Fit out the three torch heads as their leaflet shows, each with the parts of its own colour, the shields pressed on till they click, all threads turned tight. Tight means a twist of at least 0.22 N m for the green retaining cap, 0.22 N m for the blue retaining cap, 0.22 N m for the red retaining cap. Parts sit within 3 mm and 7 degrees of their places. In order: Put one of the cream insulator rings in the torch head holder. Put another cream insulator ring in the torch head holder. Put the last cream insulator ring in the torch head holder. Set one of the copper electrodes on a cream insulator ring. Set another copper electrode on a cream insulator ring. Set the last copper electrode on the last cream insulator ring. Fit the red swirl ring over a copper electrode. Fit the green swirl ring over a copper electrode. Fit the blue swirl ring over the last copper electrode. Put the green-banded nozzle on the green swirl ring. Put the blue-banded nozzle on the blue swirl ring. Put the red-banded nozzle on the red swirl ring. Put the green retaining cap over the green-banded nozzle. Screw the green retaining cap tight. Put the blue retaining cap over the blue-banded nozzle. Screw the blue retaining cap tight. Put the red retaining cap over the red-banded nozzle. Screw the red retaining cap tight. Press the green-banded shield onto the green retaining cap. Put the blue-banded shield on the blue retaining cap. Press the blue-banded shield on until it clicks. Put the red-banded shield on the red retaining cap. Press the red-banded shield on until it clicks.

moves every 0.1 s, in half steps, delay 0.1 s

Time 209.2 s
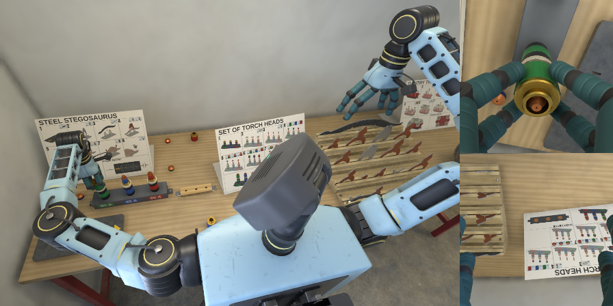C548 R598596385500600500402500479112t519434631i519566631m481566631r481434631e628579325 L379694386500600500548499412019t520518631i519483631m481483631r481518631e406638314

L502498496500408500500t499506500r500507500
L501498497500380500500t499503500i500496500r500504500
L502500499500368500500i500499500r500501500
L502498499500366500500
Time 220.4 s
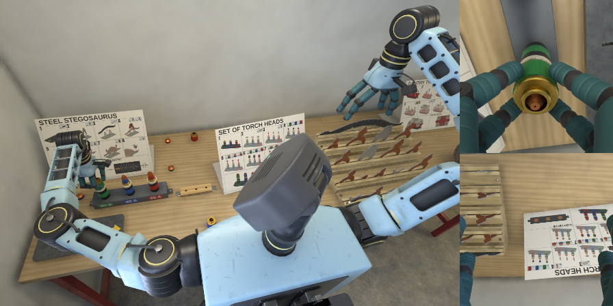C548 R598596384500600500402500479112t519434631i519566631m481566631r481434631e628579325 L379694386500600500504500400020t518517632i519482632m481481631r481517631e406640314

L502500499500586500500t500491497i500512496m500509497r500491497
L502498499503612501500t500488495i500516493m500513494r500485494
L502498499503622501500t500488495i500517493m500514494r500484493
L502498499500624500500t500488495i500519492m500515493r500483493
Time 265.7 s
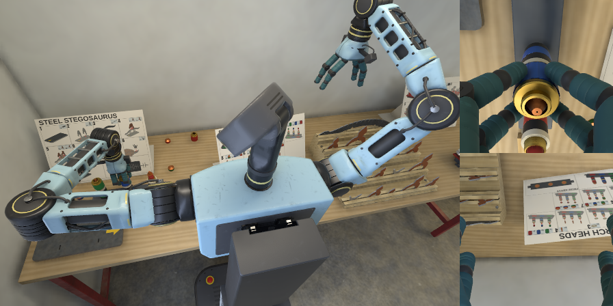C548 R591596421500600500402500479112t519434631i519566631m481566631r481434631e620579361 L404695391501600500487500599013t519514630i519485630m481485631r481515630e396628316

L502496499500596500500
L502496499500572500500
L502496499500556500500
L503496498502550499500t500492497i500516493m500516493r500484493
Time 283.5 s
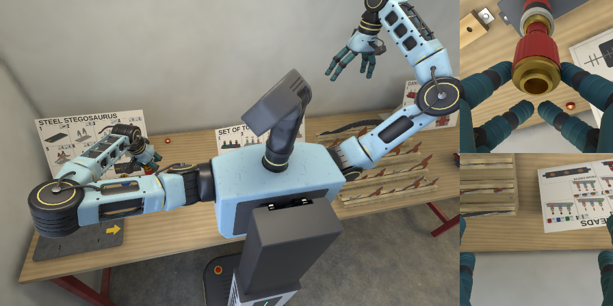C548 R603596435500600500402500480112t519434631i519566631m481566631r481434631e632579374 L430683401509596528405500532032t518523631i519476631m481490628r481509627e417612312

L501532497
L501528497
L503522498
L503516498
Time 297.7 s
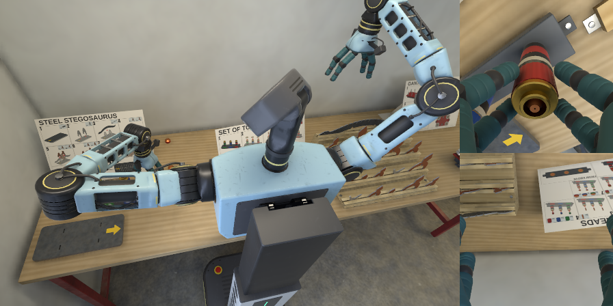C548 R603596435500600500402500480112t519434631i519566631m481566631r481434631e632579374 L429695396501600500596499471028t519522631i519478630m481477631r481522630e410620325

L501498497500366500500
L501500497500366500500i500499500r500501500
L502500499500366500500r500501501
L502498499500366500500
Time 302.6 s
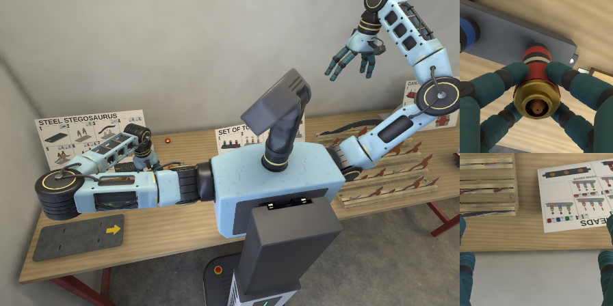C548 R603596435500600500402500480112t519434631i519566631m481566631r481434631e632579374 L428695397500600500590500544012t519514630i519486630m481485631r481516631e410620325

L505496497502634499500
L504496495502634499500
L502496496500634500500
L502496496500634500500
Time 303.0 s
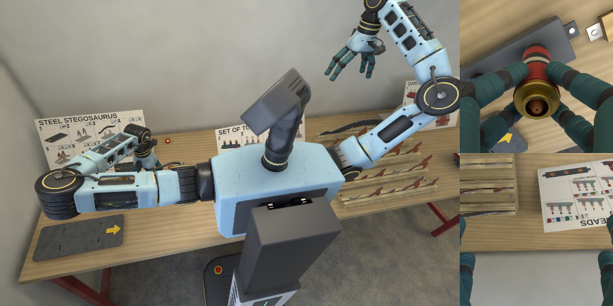C548 R603596435500600500402500480112t519434631i519566631m481566631r481434631e632579374 L428695397500600500596500473012t519514630i519486630m481485631r481516631e410620325

L502496496500634500500
L502496496500634500500e499508498
L502496496500636500500
L502496496500628500500
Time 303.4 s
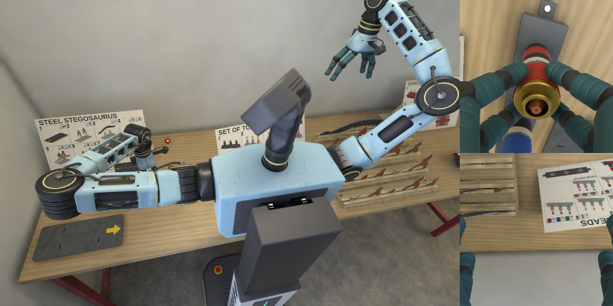C548 R603596435500600500402500480112t519434631i519566631m481566631r481434631e632579374 L428695397500600500545500411012t519514630i519486630m481485631r481516631e410620325

L502496496500588500500
L502496496500544500500
hold
hold
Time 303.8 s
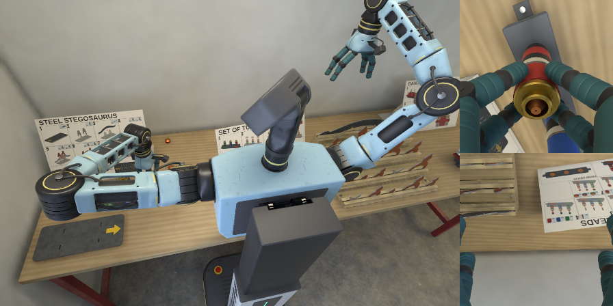C548 R603596435500600500402500480112t519434631i519566631m481566631r481434631e632579374 L428695397500600500487500401012t519514630i519486630m481485631r481516631e410620325

hold
L502496496500498500500t499493498i501513495m501514495r501486494
L502496496500496500500t500498499i500505498m500505498r500495498
Lt500501500i500499500m500499500r500501500
L501496497500488500500t500503500i500497500m500497500r500503500
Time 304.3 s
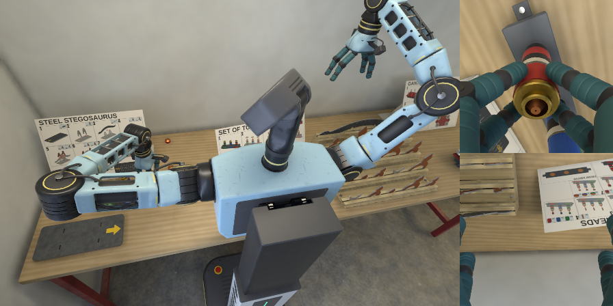C548 R603596435500600500402500480112t519434631i519566631m481566631r481434631e632579374 L428695397500600500486500401013t519515630i519485631m481484631r481516631e410620325

L501496497500450500500t500505500i500496500m500496500r500505500
L502496499500408500500t500508501i500493500m500494500r500507500
L502498499500378500500t500506501i500492500m500494500
L502500499500368500500m500496500r500503500
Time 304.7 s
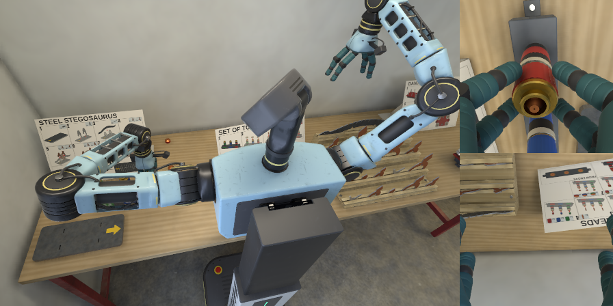C548 R604596435500600500402500480112t519434631i519566631m481566631r481434631e632579374 L429694396500600500523500403026t519522631i519479631m481478631r481522631e410620325

L501500497500366500500t499501500i500498500m500499500
L501500497500366500500
L501498497500366500500
L501498497501366502500e499506496
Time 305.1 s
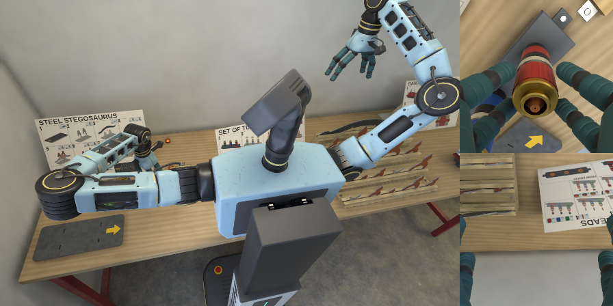C548 R603596435500600500402500480112t519434631i519566631m481566631r481434631e632579374 L428695396501600500582499442032t519524631i519475631m481476631r481524631e410620325

L502498499501366502500
L502500499500366500500
L502500499500366500500
L501500497500366500500
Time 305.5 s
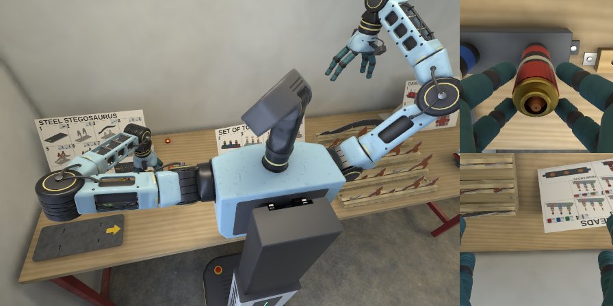C548 R603596435500600500402500480112t519434631i519566631m481566631r481434631e632579374 L428694396500600500598500521032t518524631i519476631m481476631r481524631e410621325

L501498497500366500500
L502498496500366500500
L502498499500366500500
L502498499500366500500
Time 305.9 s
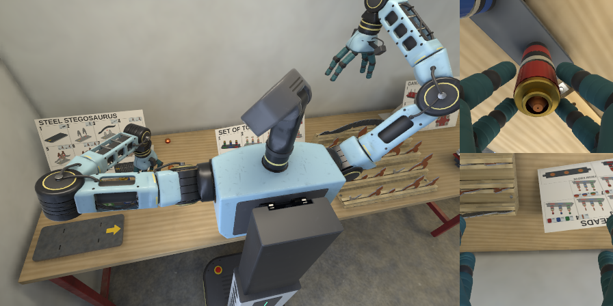C548 R603596435500600500402500480112t519434631i519566631m481566631r481434631e632579374 L428695396500600500541500591032t518524631i519476631m481476631r481524631e410620325

L502498499500366500500
L501500497500366500500
L501500497500366500500
L502498499500366500500
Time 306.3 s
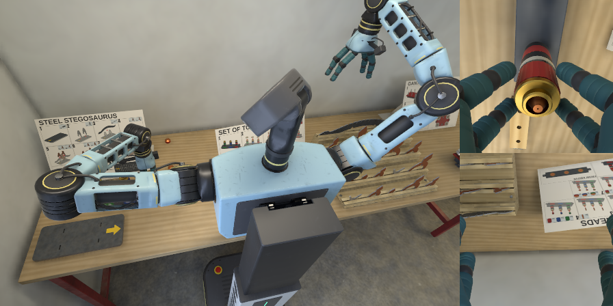C548 R603596435500600500402500480112t519434631i519566631m481566631r481434631e632579374 L428694396500600500469500595032t518524631i519476631m481476631r481524631e410619325

L502498499500366500500
L502498499500366500500
L501500497500366500500e499508503
L501500497499366498500
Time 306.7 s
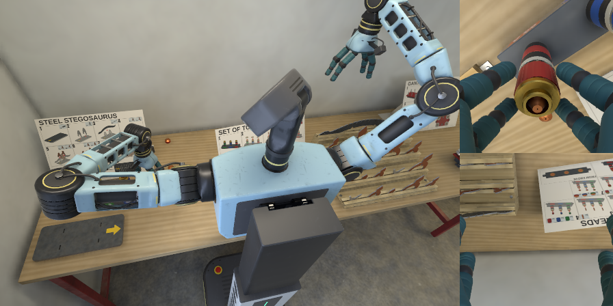C548 R603596435500600500402500480112t519434631i519566631m481566631r481434631e632579374 L428694397500600500405500532032t518524631i519476631m481476631r481524631e410619325

L501500497500366500500
L501498497500366500500
L502498499500366500500
L502498499500374500500
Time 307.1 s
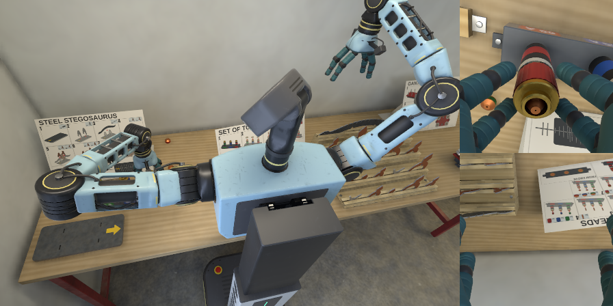C548 R603596435500600500402500480112t519434631i519566631m481566631r481434631e632579374 L428695396500600500413500451032t518524631i519476631m481476631r481524631e410620325

L502498499500412500500
hold
hold
hold
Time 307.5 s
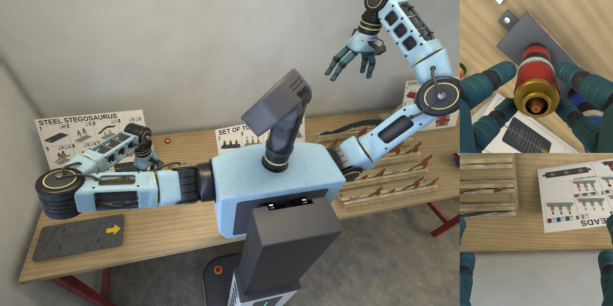C548 R603596435500600500402500480112t519434631i519566631m481566631r481434631e632579374 L428694397500600500445500416032t518524631i519476631m481476631r481524631e410619325

hold
Lt500494500i500505500m500506500r500494500
L502500499500502500500t500498500i500502500m500503500r500498500
Lt500495499i500508498m500509498r500491498
L501500497500510500500t500495500i500504500m500506500r500495500
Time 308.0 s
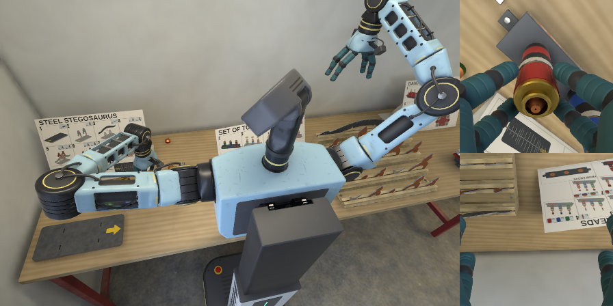C548 R603596435500600500402500480112t519434631i519566631m481566631r481434631e632579374 L428694396500600500446500416026t518520631i519478631m481479631r481521631e410619325

L501498497500548500500t500496500r500495500
L501498497500592500500t500499500i500503501m500499500r500501500
L502500499500622500500t500502500i500504501m500498500r500502500
L503500498500632500500i500504500
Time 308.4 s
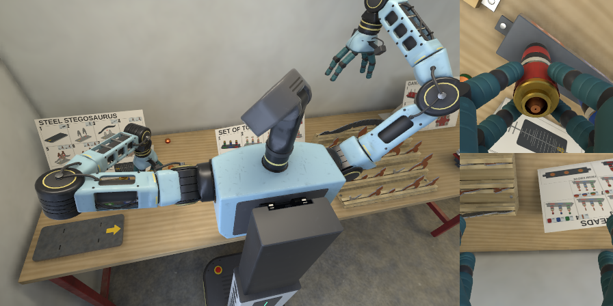C548 R603596435500600500402500480112t519434631i519566631m481566631r481434631e632579374 L428694396500600500426500433018t518517631i519482631m481483631r481518631e410619325

L502498499500634500500t500495499i500505498m500509498r500492498
L501498497500634500500t500490497i500512495m500516495r500483495
L499498498500634500500t500486495i500517492m500521491r500477491e499506498
L502498499502634499500i500517492
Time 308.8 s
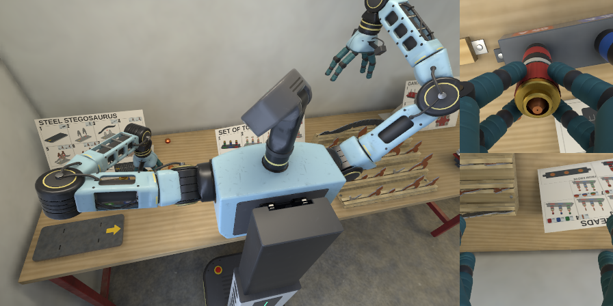C548 R603596435500600500402500480112t519434631i519566631m481566631r481434631e632579374 L428695396500600500400500508015t519516631i519485631m481484631r481518631e410619325

L503498498500634500500t500490496
L503498498500634500500
L503498498500634500500
L503496498500634500500
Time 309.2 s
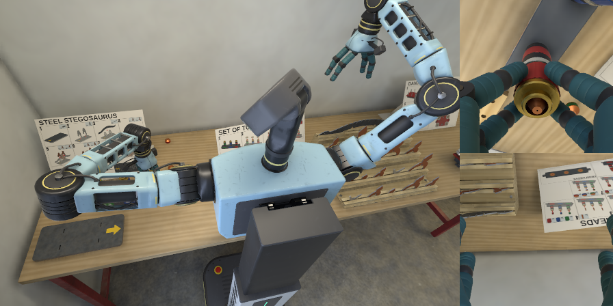C548 R603596435500600500402500480112t519434631i519566631m481566631r481434631e632579374 L428695396500600500439500579012t519514630i519486630m481485630r481516631e410620325

L503496498502634499500
L503496498502634499500
L503496498500634500500
L503496498501636502500
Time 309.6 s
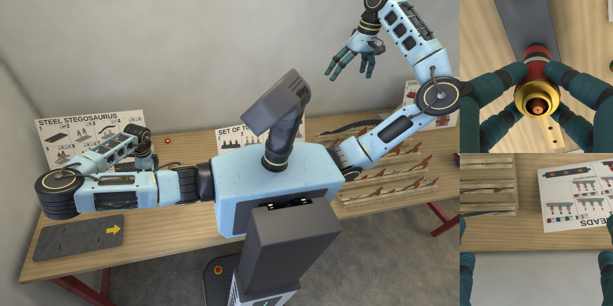C548 R603596435500600500402500480112t519434631i519566631m481566631r481434631e632579374 L428695396501600500517500598012t520514630i519485630m481485630r481516631e410620325

L503496498501636502500e500504500
L503496498502634499500
L503496498500634500500
L503496498500634500500
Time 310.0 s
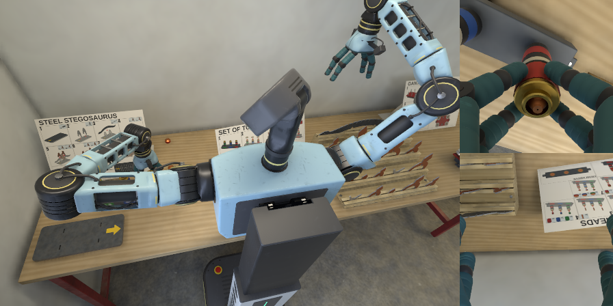C548 R603596435500600500402500480112t519434631i519566631m481566631r481434631e632579374 L428695396500600500579500561012t520514630i519485630m481485630r481516631e410620325

L503496498500634500500
L503496498500634500500
L503496498500634500500
L503496498500634500500
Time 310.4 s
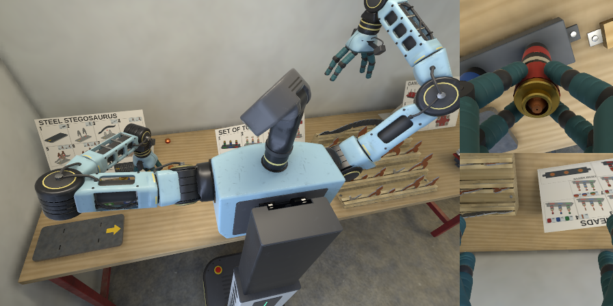C548 R603596435500600500402500480112t519434631i519566631m481566631r481434631e632579374 L428695397500600500596500473012t520514630i519485630m481485630r481516631e410620325

L502496496500634500500e500504500
L502496496500634500500
L502496496500634500500
L502496496500628500500
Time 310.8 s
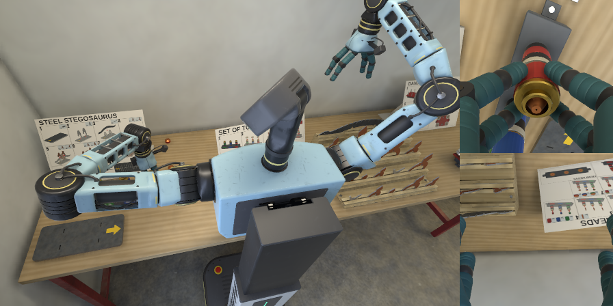C548 R603596435500600500402500480112t519434631i519566631m481566631r481434631e632579374 L428695397500600500545500411012t520514630i519485630m481485630r481516631e410620325

L502496496500588500500
L502496496500544500500
hold
hold
